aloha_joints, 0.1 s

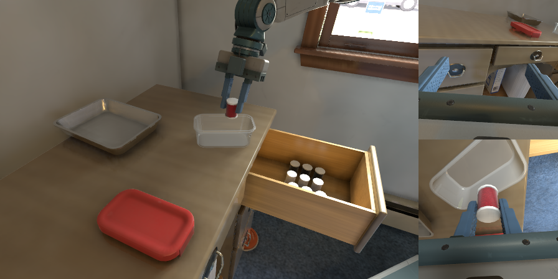R joints -12 81 109 82 -64 -23, 479 -516 878, 27 17 -95, -63 77 -4, 30. L joints 36 12 46 97 -78 89, 745 184 803, 34 -94 -7, -93 -35 11, 110. Torso joints 701. Camera 721 -43 1155, -29 -76 -58, -94 35 2
[0.628, 0.209, 0.796, 1.696, -1.362, 1.555, 1.00, -0.201, 1.410, 1.894, 1.437, -1.113, -0.396, 0.28, 0.701]

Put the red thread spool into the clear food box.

[0.628, 0.209, 0.796, 1.697, -1.363, 1.555, 1.00, -0.167, 1.369, 1.839, 1.491, -1.155, -0.591, 0.00, 0.701]
